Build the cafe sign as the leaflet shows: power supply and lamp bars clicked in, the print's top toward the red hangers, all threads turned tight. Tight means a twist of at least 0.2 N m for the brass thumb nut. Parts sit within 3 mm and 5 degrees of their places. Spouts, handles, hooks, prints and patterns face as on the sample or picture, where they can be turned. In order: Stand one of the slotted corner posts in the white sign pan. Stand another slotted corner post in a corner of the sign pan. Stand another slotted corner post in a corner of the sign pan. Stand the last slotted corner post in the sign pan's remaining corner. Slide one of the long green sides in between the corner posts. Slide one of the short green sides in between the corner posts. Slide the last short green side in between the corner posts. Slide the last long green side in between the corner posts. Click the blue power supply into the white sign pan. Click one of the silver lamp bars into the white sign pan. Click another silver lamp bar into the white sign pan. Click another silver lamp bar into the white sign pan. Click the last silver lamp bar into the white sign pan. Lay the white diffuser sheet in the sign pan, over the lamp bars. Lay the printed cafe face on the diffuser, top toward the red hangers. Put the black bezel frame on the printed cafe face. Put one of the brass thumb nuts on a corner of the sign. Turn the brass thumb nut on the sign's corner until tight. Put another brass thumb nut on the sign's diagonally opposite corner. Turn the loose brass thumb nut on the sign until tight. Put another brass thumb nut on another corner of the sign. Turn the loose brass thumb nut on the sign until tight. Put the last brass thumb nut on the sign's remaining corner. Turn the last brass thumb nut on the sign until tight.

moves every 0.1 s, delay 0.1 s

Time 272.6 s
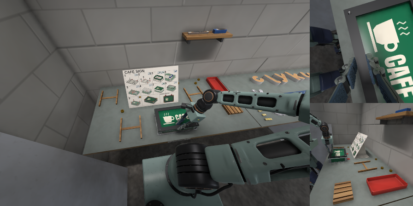C551 R538652327462592495485499599024e604540267 E492550

R500501500
R500501499
hold
hold
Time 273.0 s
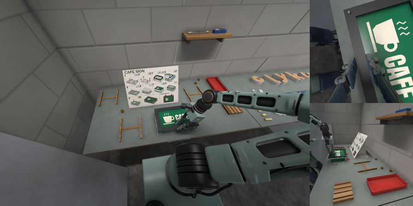C551 R538652327462592495485499599024e603540267 E492550

hold
hold
R500502500
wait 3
R499503500501500500500
R498503500
R497503500
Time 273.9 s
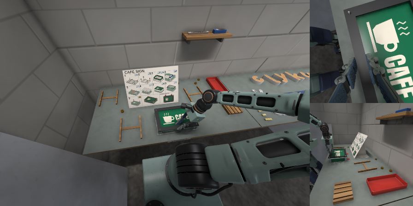C551 R538652327462593495485499599024e603540267 E492550

hold
hold
R498501499
R499501499
hold
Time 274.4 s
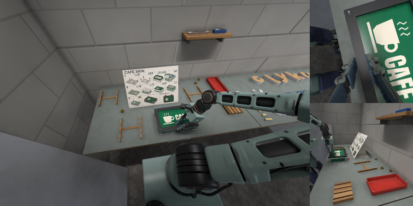C551 R538652327463593496484498599024e603539267 E492550

R500501500
hold
R499502500
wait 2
R500501500499500501500
R501501501
R500501501499500501500
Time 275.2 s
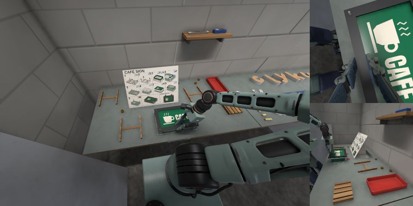C551 R538652327462592495484499599024e603540267 E492550

R499501501
R498500500
hold
R499500499
hold
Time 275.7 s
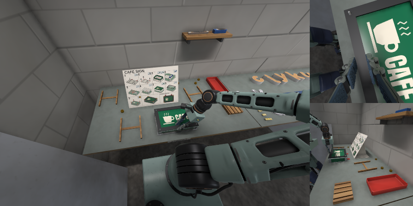C551 R538653327462592494484500599024e604540268 E492550

R500500499
R501500500
R500500500
hold
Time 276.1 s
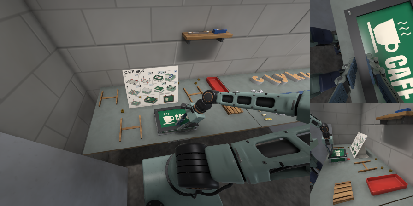C551 R538653327462592494484500599024e604540268 E492550

R499500500
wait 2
R500501501
R500502501501500501500
R500502502
R499502502
